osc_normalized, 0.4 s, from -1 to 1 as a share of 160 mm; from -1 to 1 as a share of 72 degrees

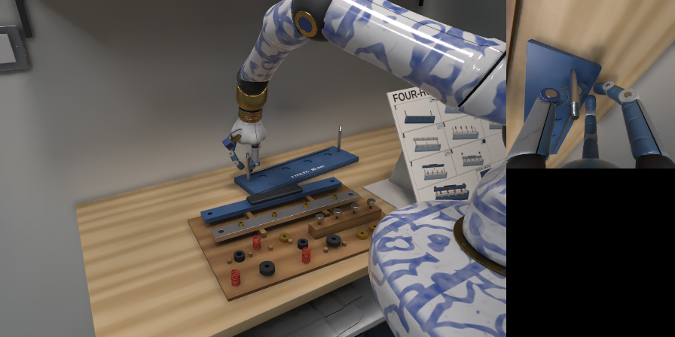R 682 109 51, 21 1 -98, 98 -2 21, 12, tips 0 -14 146, 12 7 147, -12 7 147. Base. Camera -135 492 488, 80 -40 -44, -46 -89 -4

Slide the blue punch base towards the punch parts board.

[0.009, 0.251, -0.002, 0.000, 0.000, 0.000, 0.82, 0.000, 0.000, 0.000, 0.000, 0.000, 0.000, 0.000, 0.000, 0.000, 0.000, 0.000, 0.000]
